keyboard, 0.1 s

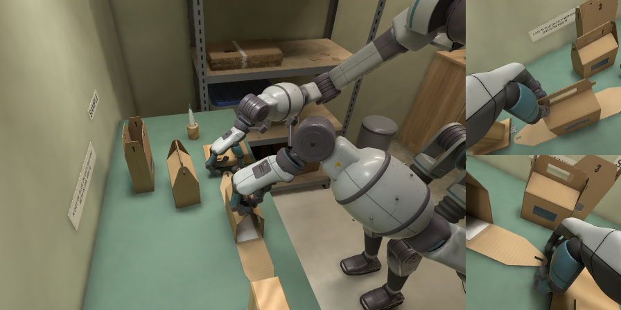R -23 692 767, 4 98 -21, -97 -1 -25, 23, tips 24 28 134, 25 89 135, 9 54 93. L 44 548 491, -2 99 14, 96 -1 27, 0, tips 22 -48 152, 30 -66 154, 6 -68 152. Base. Camera 697, 0 62 78, 100 0 0

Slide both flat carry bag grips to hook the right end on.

R> f1 k1 z3 L> d1 s2 i1
